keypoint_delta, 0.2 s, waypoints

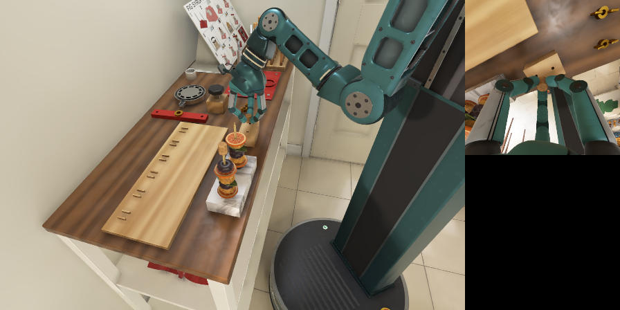R 18 432 613, 0 100 1, 95 0 31, 12, tips 0 -15 152, 13 8 152, -11 6 152. Base. Camera 1356, -5 69 73, 100 7 0

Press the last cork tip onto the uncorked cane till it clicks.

R490437442511500505488500497t500509496i487493493m513493492 B500500500
